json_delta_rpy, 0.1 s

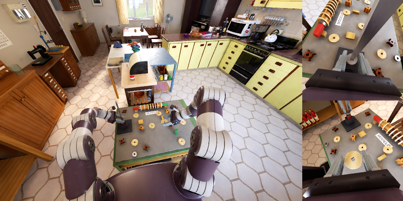R 435 -204 215, 26 66 -70, 93 -37 0, 56. L 571 135 129, 2 -72 -69, -100 -3 0, 35. Base. Camera 24 -16 878, 69 -14 -71, -19 -98 0

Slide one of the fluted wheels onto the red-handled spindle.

{"right": {"position": {"x": 7.3, "y": 22.3, "z": 12.2}, "rotation": {"roll": -0.2, "pitch": -0.3, "yaw": -0.6}, "grip": 0.54}, "left": {"position": {"x": -0.1, "y": 0.2, "z": -2.2}, "rotation": {"roll": 0.3, "pitch": -0.1, "yaw": 0.0}, "grip": 0.55}}
